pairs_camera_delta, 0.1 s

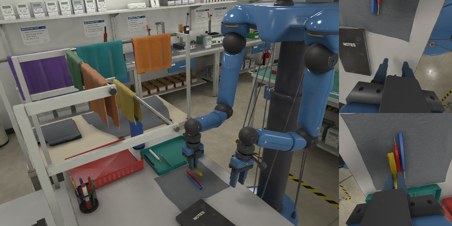R 116 262 1208, 5 89 44, -86 27 -44, 13. L 291 298 1057, -10 93 36, 86 -10 51, 41. Base. Camera 834, -5 -89 -45

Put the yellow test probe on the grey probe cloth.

R: position x=+13 y=+13 z=-15 rotation rx=-0.2 ry=+0.0 rz=-0.1 grip=-4 | L: position x=+0 y=+0 z=+0
